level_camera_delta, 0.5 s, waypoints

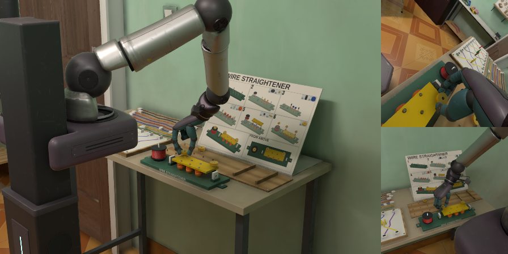R -19 576 1578, 0 100 0, -88 0 47, 19, tips 16 28 124, 24 60 126, 7 62 125, -10 43 56, -22 42 51. Base. Camera 632, 0 30 95, 100 0 0

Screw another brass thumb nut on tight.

R503500502501648501485t501512497i498491497m499496498r500500500l501500500 B500500500
